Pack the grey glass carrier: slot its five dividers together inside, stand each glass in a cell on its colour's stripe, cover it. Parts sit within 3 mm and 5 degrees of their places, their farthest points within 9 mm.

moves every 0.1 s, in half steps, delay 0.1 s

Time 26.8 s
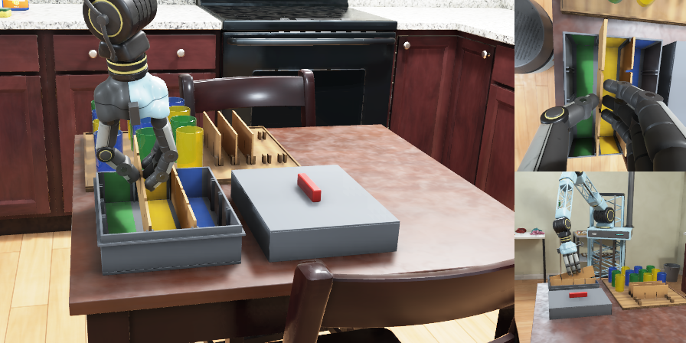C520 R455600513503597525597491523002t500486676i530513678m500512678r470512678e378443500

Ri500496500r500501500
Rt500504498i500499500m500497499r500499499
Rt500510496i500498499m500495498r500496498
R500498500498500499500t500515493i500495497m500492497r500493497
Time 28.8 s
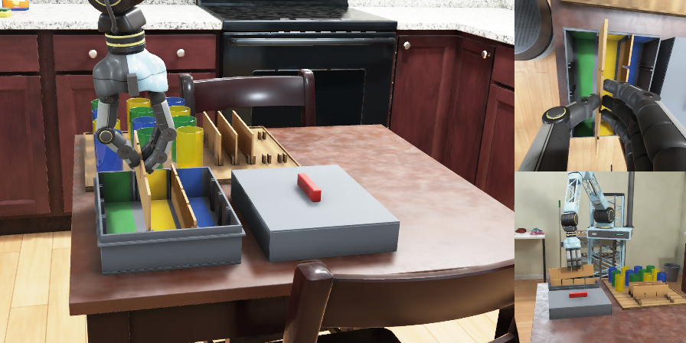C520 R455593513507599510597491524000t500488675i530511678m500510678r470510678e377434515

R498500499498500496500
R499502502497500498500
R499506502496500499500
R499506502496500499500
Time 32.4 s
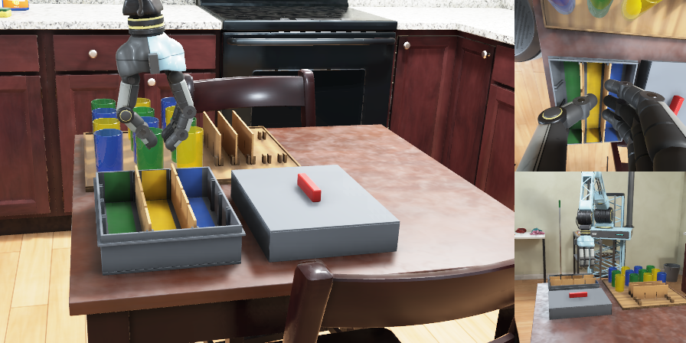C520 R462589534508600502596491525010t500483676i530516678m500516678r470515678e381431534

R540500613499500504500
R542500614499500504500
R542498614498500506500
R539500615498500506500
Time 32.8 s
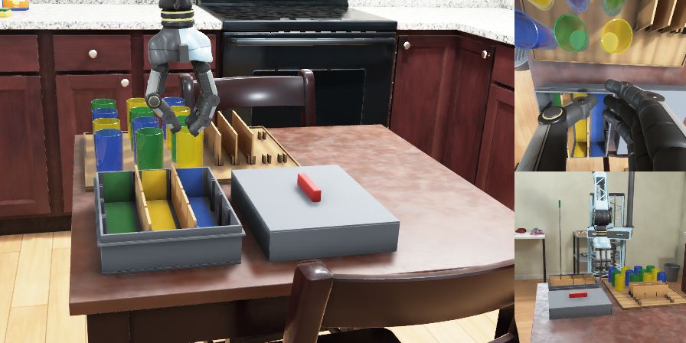C520 R470589558504600501597495525010t500483676i530516678m500516678r470515678e387435548

R540500613499500504500
R540500613499500504500
R542498614499500504500
R540500613499500504500
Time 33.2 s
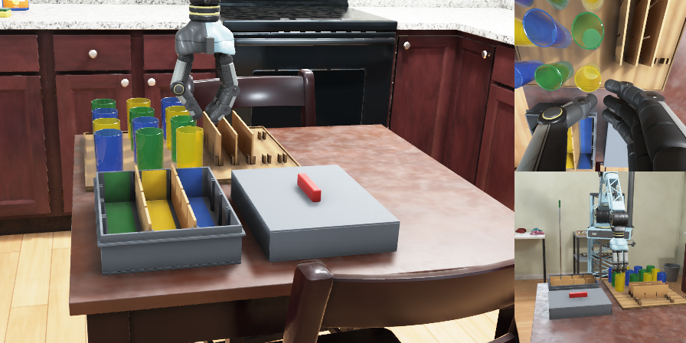C520 R478589581500600500597500525010t500483676i530516678m500516678r470515678e393442562

R540500613499500504500
R540500613499500504500
R540500613499500504500
R538506609499500504500
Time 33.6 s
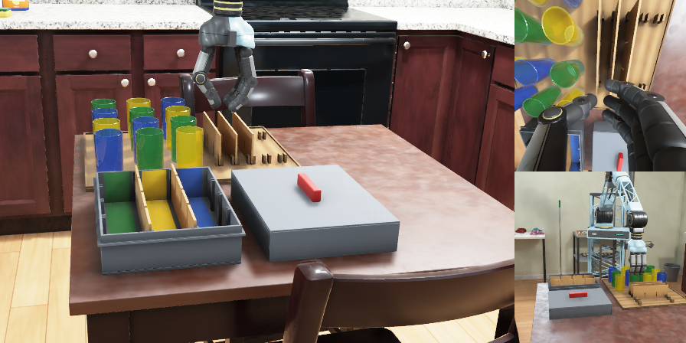C520 R486589604496600499597504525010t500483676i530516678m500516678r470515678e399452575

R537514604
R530524585499500502500
R520530554
R509526523
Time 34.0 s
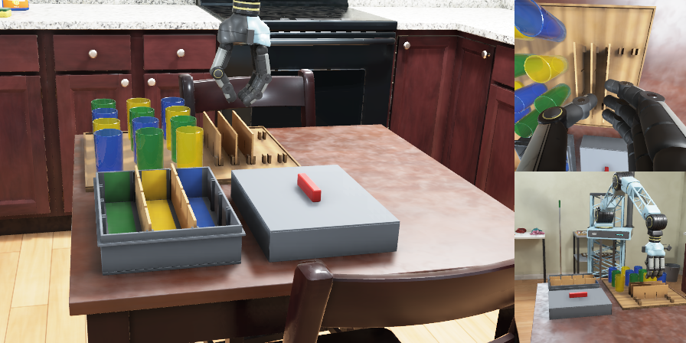C520 R493592625493600498597507525010t500483676i530516678m500516678r470515678e404466587

R504514505
R502502501
hold
R498500499
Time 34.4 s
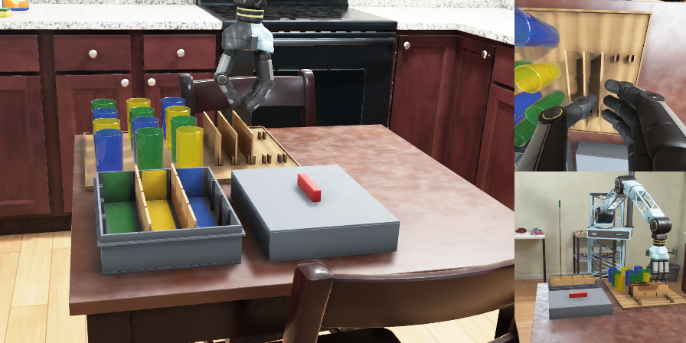C520 R494596629493600498597507525010t500483676i530516678m500516678r470515678e406470589

R498502499
R498516499
R501532498
R501542498
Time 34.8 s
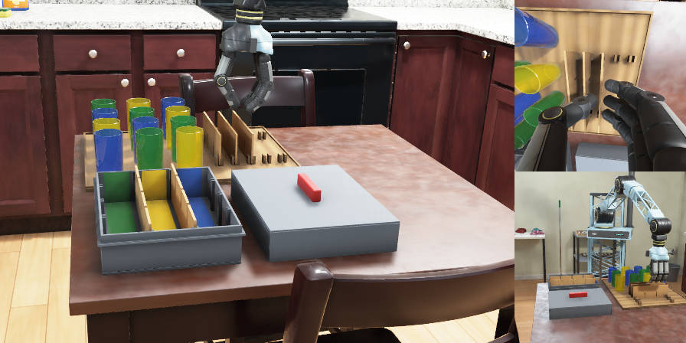C520 R494597628493600498597507525010t500483676i530516678m500516678r470515678e406470589

R501542498
R500536500
R500530500
R500518500
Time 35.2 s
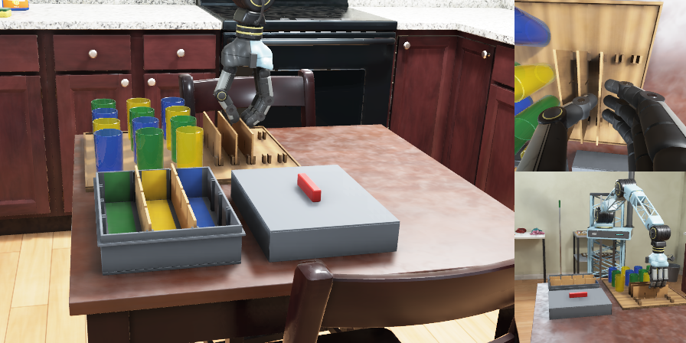C520 R494606628493600498597507525010t500483676i530516678m500516678r470515678e408475590

hold
hold
Rt500502500i500498500m500497500r500499500
Rt500505500i500495500m500494500r500495500
hold
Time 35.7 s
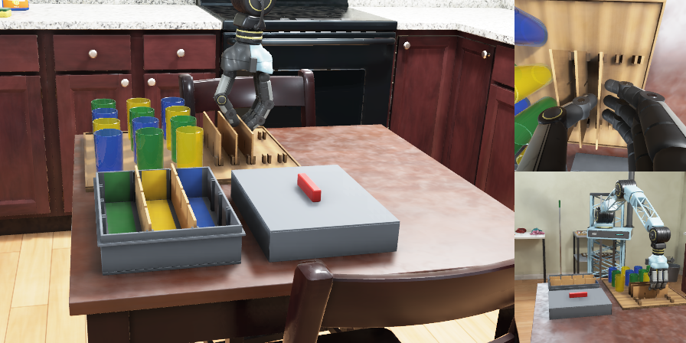C520 R494607628493600498597507525009t500483676i530516678m500515678r470515678e408476590

Rt500505500i500495500m500494499r500495500
Rt500501500i500495500m500498499r500495500
Rt500503499i500499499m500498499r500499499
Rt500508496i500497498m500495498r500497498
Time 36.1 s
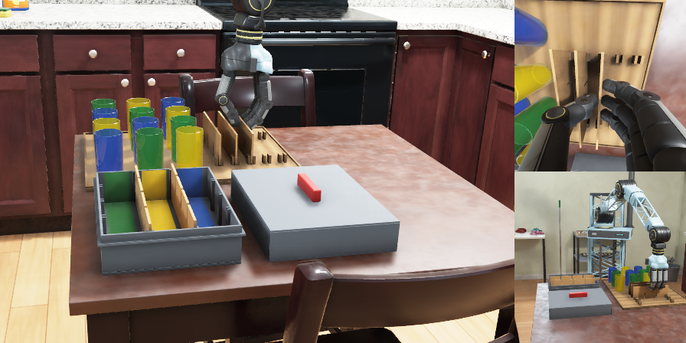C520 R494607628493600498597507525001t500486676i530511679m500511679r470510679e408476590

R500496500t500514493i500495497m500493497r500495497
R498482499t500515493i500494497m500492497r500493497
R498464499
R498436499t500513494
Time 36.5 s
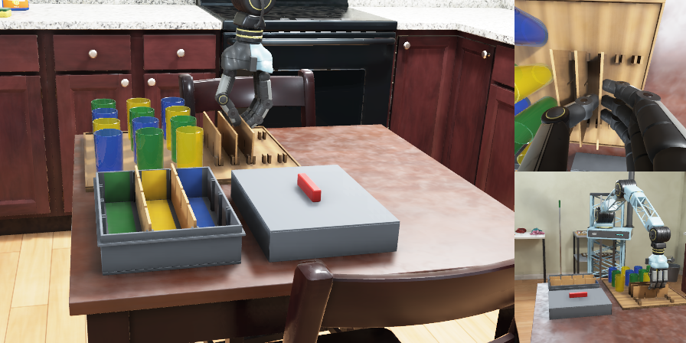C520 R494606628493600498597507525000t500488675i530510677m500510678r470510678e408475590

R498416499r500493497
R499404494i500494498
R497406486
R494422462502504501500
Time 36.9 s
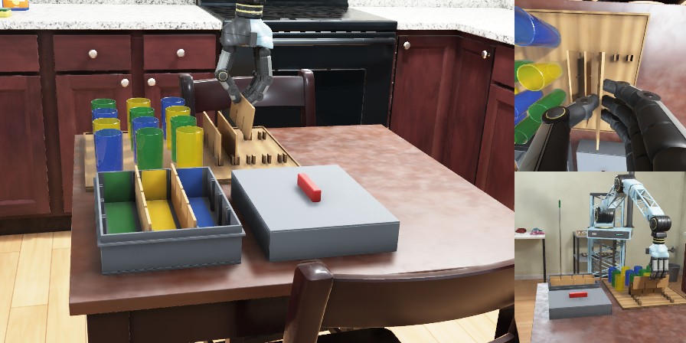C520 R494591628494600498597506525000t500488675i530510677m500510678r470510678e404466588

R487440436500510500500
R485460411501522498500
R483476402501532498500
R482490397501536498500
